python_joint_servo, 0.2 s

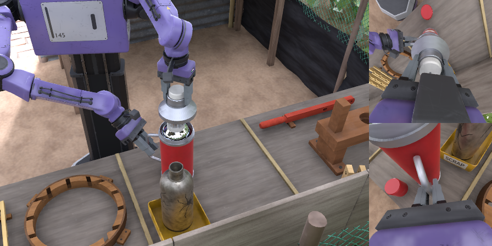R joints 77 -2 71 84 29 38 45, 452 239 108, 34 66 -67, 89 -47 0, 15. L joints 157 -16 -24 106 46 -72 142, 471 327 342, 0 1 -100, 45 89 0, 57. Torso joints 804. Camera 1413 299 1110, -73 4 -68, 6 100 -1
right.servo_j([1.350, -0.027, 1.237, 1.468, 0.512, 0.655, 0.778])
right.gripper.move(0.015)
left.servo_j([2.749, -0.283, -0.423, 1.855, 0.804, -1.253, 2.477])
left.gripper.move(0.057)
torso.move(0.804)

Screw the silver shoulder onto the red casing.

right.servo_j([1.350, -0.026, 1.237, 1.469, 0.512, 0.654, 0.778])
right.gripper.move(0.000)
left.servo_j([2.744, -0.285, -0.411, 1.846, 0.809, -1.254, 2.490])
left.gripper.move(0.047)
